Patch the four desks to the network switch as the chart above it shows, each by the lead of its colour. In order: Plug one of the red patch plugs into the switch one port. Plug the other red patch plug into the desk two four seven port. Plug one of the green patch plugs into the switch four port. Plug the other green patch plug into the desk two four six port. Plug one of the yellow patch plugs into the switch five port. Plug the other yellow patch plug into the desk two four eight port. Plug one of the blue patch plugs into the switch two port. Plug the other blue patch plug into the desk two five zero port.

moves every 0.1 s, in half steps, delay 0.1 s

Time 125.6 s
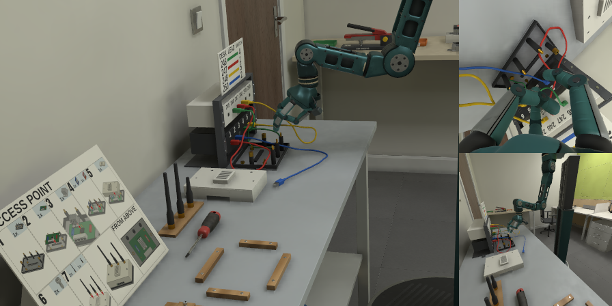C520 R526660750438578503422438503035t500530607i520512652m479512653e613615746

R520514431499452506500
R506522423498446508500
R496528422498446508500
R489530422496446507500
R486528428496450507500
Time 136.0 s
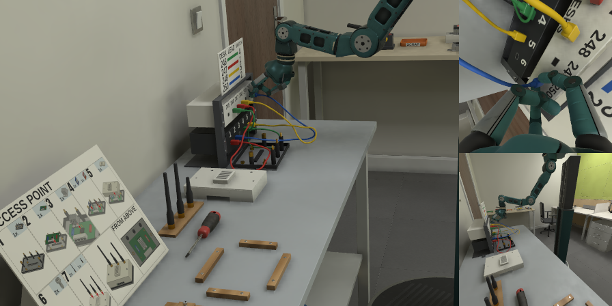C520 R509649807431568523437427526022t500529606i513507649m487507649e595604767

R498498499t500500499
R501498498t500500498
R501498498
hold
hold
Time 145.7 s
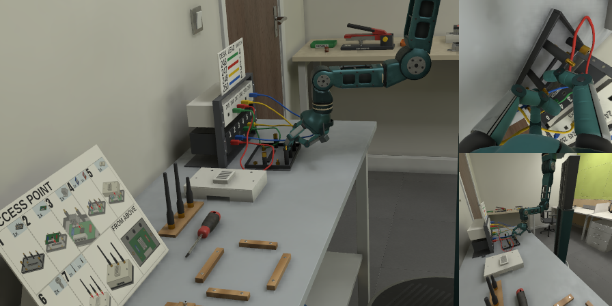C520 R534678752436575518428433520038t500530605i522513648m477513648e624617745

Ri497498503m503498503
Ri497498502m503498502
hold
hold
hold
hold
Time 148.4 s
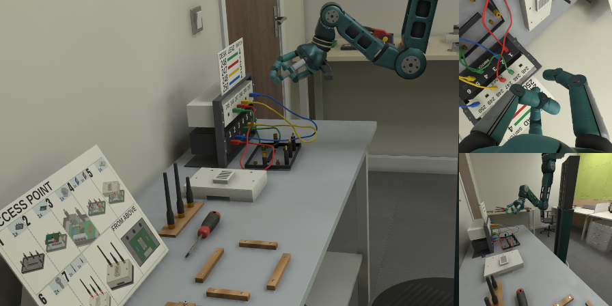C520 R526622746415550483454414477035t500530607i520512652m479512652e621616746

R499496502
hold
R500500500
hold
Rt500496511i510506500m489507500
Rt500482530i516509502m484509502
Rt500479531i521512504m479512504
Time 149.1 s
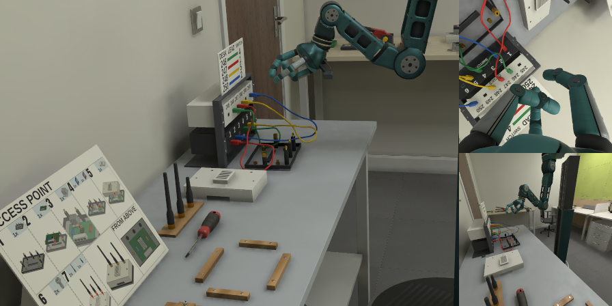C520 R526622746415549483455414476036t500529609i522512652m478513652e620616746

Rt500479521i521512502m479512502
Rt500481512i521512500m479512500
Rt500467519i521512498m479512498
Rt500466517i516509498m484509498
Rt500462514i512507499m488507499
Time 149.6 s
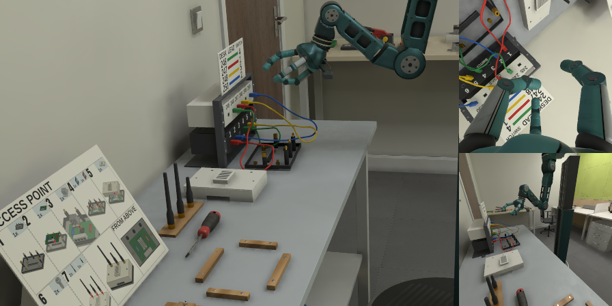C520 R526622746415549483455414476066t500497646i552530655m447530655e620616746

Rt500461506i508505499m491505499
Rt500462502i507504500m493504500
Rt500468496i507504499m493504499
Rt500468493i506504500m493504499
Rt500475492i506503499
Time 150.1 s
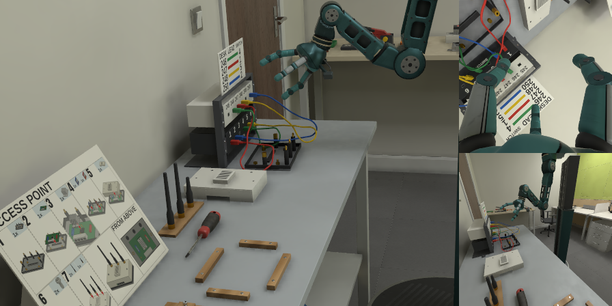C520 R526622746415549483455414476130t500437659i567539653m432540654e620616746

Rt500484495
Rt500495498
Rt500501500
hold
Rt500502500
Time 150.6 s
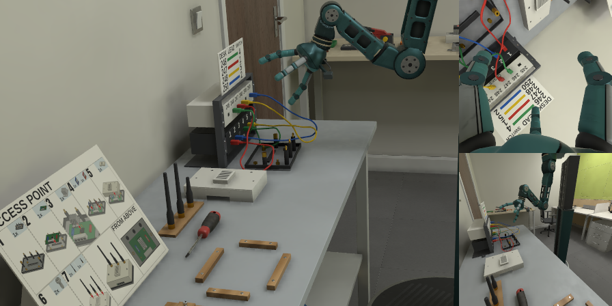C520 R526622746415549483455414476148t500414652i573542653m427542653e620616746

hold
hold
hold
hold
hold
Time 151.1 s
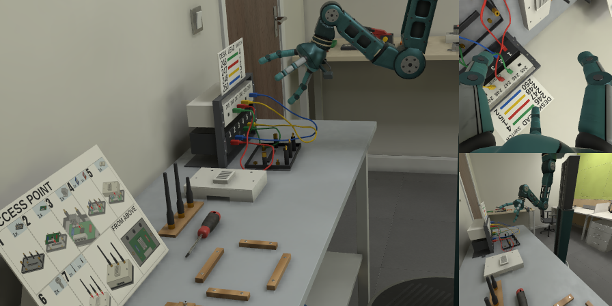C520 R526622746415549483455414476148t500416652i573542653m427542653e620616746

done
